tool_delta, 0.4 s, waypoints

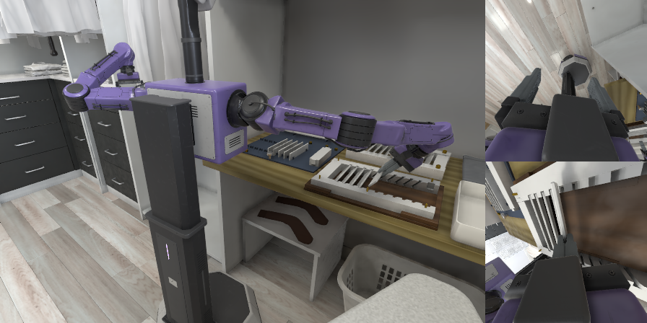R 508 440 888, -46 79 41, 63 61 -48, 5. L -552 238 1348, 0 100 0, 96 0 27, 94. Base. Camera 528, -1 40 92, 100 2 0

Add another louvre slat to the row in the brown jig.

R499509498500500500495 L500500500500500501500 B500500500
